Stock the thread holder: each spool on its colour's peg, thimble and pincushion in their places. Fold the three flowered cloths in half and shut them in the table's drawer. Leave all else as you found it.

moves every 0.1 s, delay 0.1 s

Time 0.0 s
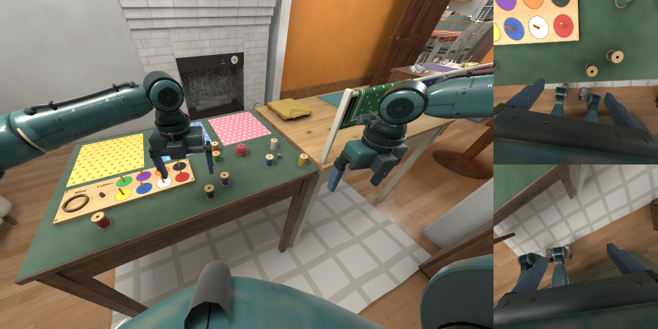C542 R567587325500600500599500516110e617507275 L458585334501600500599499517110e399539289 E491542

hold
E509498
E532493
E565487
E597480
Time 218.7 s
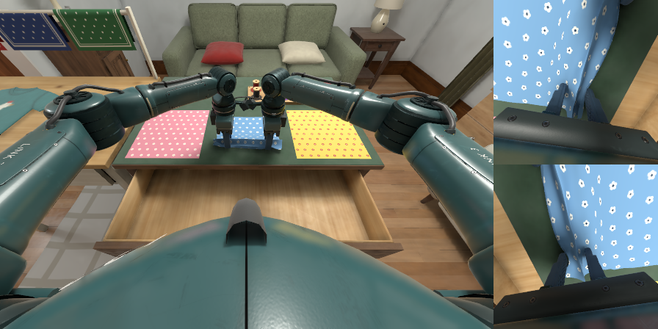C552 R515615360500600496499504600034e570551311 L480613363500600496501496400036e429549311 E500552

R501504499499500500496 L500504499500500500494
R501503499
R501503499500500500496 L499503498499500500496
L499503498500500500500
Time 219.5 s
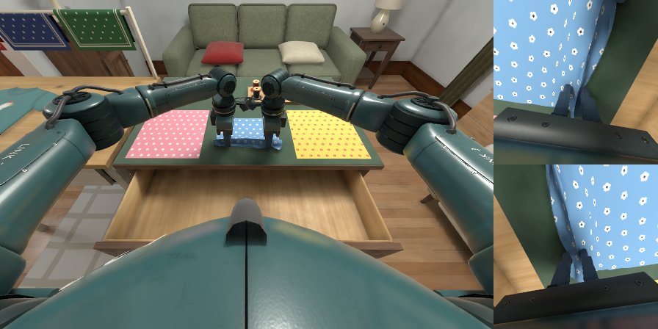C552 R515615361500600498499502600019e571551311 L480613363500600498502498400020e429549311 E500552

R501503499500500500496 L499504499500500500495
hold
R500504499500500500497 L500503499500500501497
hold
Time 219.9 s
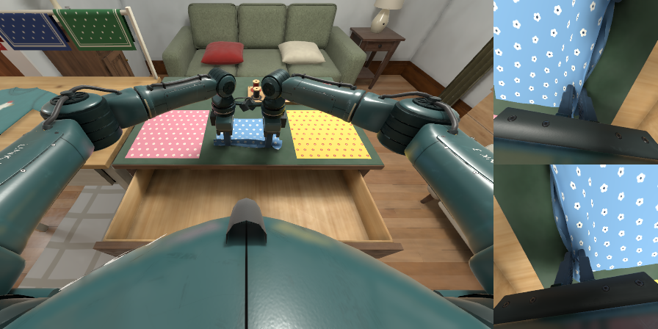C552 R515615361500600499499501600012e571551311 L480613363501600499502499400012e428549310 E500552

R500503499500500500497 L500504499500501500497
hold
R501504500500500500500 L499503500500500500500
hold
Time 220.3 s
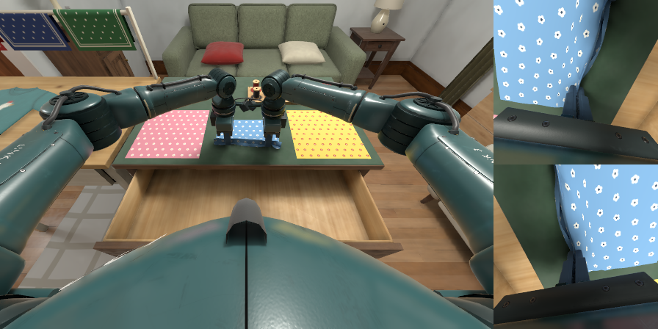C552 R515615360500600499499501600002e572551311 L480613363500600500501500400002e428549310 E500552

hold
L499504500
hold
R501503500
hold
R500504500
hold
L499503500
hold
R501503500 L500504500
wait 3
R500504500 L499503500
hold
hold
L500504500
hold
R501503500
L499504500500500500500
R500504500
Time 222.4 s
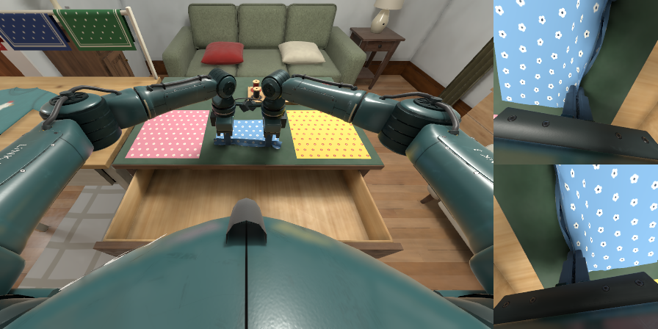C552 R515615360500600500499500600002e572551311 L480613363500600500501500400002e428549310 E500552

hold
L499503500
hold
R501503500 L500504500
hold
hold
hold
R500504500 L499503500
hold
hold
L500504500
R501503500
hold
hold
R500504500
hold
L499503500
hold
L500504500
R501503500
hold
hold
R500504500
L499503500
hold
hold
R501503500 L500504500
hold
hold
hold
R500504500
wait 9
R501503500 L499503500
R501502500 L499502500
R500500500 L499500500
R500498500 L499498500
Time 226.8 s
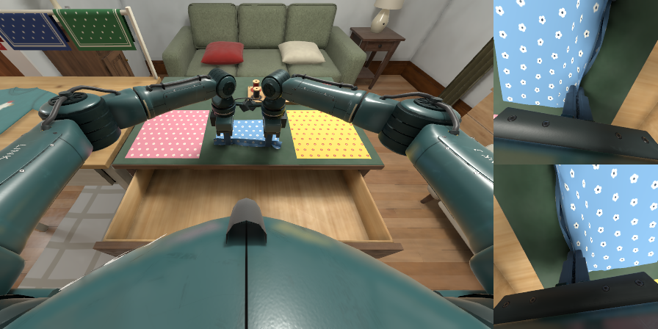C552 R515615360500600499499501600002e572551311 L480613363500600500501500400002e427549310 E500552

R500495500 L500495500
R500493500 L500493500
R500493500 L500493500
R500494500 L500493500
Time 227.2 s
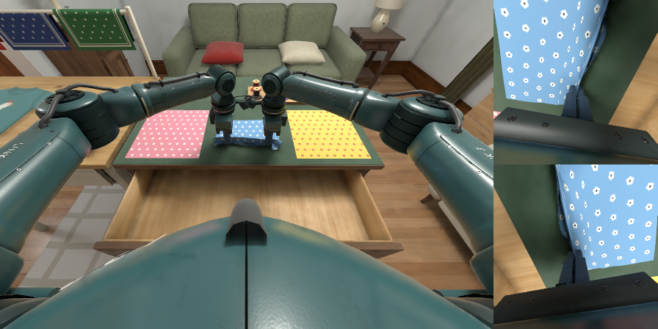C552 R515612360500600499499501600002e572551311 L480611363500600500501500400002e427548310 E500552

R501494500 L500493500
R500493500 L500493500
R500493500 L500494500
R500493500 L500494501
